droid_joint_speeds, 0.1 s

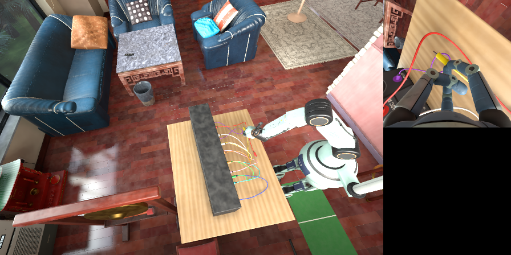R joints 19 34 117 -85 29 -43, 433 -286 57, 13 -58 -80, -18 78 -60, 13, tips 0 27 99, 5 6 146, -7 5 146. Torso joints 304. Base. Camera 785 353 1254, 5 -51 -86, -99 6 -9

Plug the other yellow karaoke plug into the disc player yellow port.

[-0.02, -0.02, 0.03, 0.00, 0.01, 0.02, 0.90, 0.000, 0.000, 0.000, 0.000, 0.000, 0.000, 0.000, 0.000, 0.000, 0.000, 0.000, 0.000, 0.00]
